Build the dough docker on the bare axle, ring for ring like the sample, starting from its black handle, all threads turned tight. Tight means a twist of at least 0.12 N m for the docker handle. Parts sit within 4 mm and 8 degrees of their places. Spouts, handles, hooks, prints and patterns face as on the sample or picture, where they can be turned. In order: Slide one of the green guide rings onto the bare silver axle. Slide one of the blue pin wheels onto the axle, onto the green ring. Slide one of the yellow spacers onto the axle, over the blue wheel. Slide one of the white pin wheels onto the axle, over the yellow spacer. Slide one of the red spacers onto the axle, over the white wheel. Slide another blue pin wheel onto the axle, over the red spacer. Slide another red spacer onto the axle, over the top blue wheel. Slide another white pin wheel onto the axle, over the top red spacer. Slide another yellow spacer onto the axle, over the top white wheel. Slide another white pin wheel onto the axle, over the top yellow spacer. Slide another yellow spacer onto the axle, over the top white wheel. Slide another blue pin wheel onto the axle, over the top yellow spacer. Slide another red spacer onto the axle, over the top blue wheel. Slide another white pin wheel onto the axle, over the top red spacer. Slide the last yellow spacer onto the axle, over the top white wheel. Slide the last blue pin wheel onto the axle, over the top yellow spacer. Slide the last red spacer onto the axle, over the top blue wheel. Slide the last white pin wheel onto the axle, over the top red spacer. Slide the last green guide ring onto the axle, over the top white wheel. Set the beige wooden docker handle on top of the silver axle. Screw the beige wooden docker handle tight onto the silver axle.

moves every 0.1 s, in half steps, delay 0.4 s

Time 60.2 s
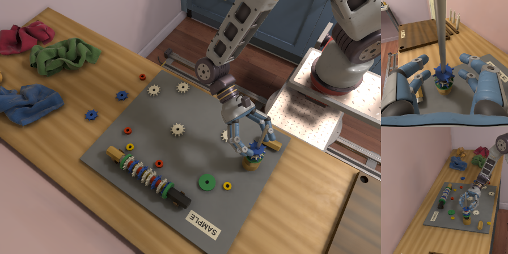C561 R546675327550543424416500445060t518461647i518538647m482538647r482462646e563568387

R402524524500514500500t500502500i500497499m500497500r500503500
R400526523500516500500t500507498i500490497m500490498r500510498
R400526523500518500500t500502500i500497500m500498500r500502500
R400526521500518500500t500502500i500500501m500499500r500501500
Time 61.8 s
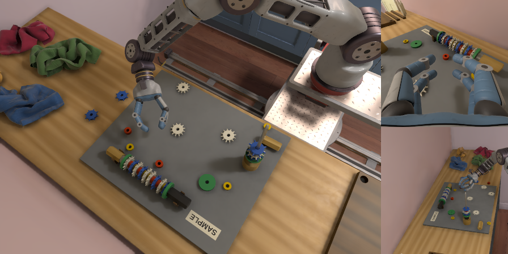C561 R465692351516542411402501482032t518476646i518524646m482525647r482476647e530609406

R469508507500506502500
R487504503
R496500501500502500500
hold
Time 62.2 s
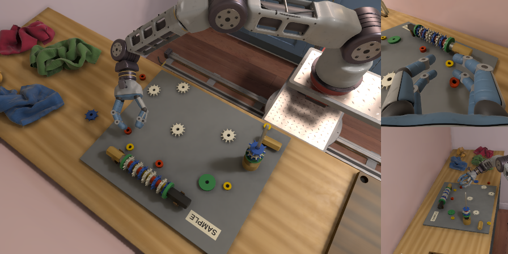C561 R445697355506542410400501493032t518476646i518524646m482525647r482476647e525626408

hold
hold
R498508500502500500500
R498518500504500501500
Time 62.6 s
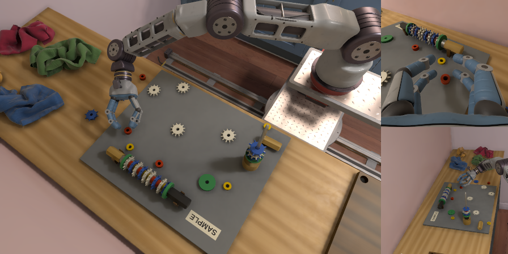C561 R441699356504542409400500496032t518476646i518524646m482525647r482476647e524631409

R499528498504500501500
R498532500504500501500
R498528500
R498516500
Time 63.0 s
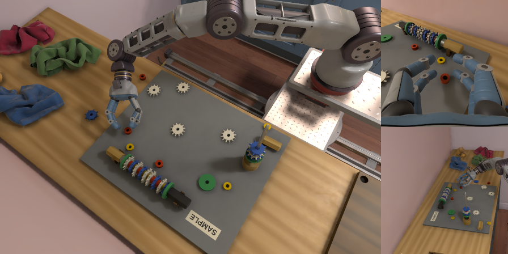C561 R441700356504543410400500496032t518476646i518524646m482525647r482476647e524631409

R500508500
R500502500
hold
hold
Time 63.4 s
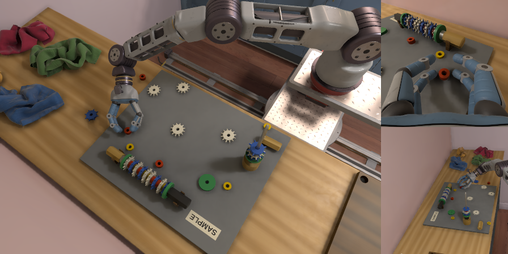C561 R440706356503545411400500496032t518476646i518524646m482525647r482476647e523635408

R500502500
R500504500
Rr500499500
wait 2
R500504500498500500500t500503500i500497500m500497500r500503500
R500504502494500499500t500506500i500493500m500493500r500507500
Rt500509500i500490500m500490500r500510500
Rt500511500i500489500m500487500r500512500
Rt500502499i500497499m500495498r500503499
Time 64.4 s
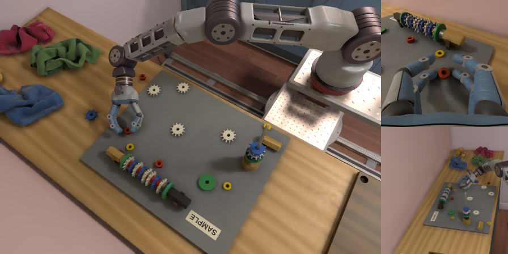C561 R440706356504545411400500496032t518476646i518524646m482525647r482476646e523636409

R502504499500500500500t500501499i500498498m500494497r500503498
R502504499i500500499r500503498
R502502500m500494498
R502498500
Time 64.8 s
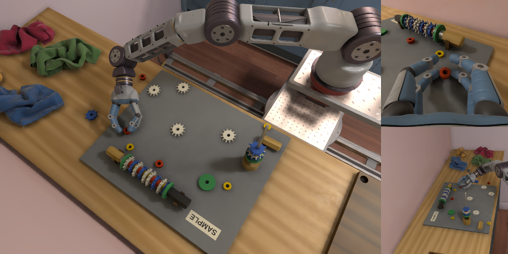C561 R440706356504542409400500496015t518485646i518516647m482520648r482483647e523638409

R502496500
R500488500
R500476500
R509458498
